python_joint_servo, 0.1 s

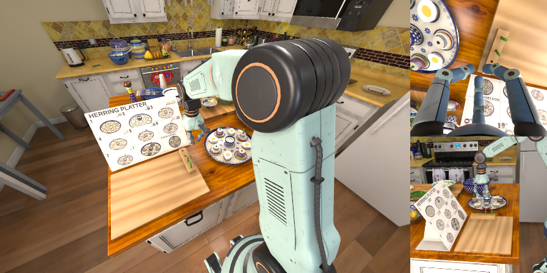R joints -1 15 96 -1 61 -73, 473 5 155, 0 -1 -100, 28 96 -1, 17, tips 0 -17 147, 15 8 146, -14 8 146. Torso joints 276. Base. Camera 45 172 616, 64 -33 -70, -47 -89 0
arm.servo_j([-0.015, 0.255, 1.681, -0.013, 1.071, -1.266])
arm.gripper.move(0.017)
arm.move_thumb(0.000, -0.017, 0.147)
arm.move_index(0.015, 0.008, 0.146)
arm.move_middle(-0.014, 0.008, 0.146)
torso.move(0.276)
base.move(0.000, 0.000, 0.000)

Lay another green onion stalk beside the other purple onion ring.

arm.servo_j([-0.090, 0.246, 1.760, -0.017, 1.006, -1.190])
arm.gripper.move(0.018)
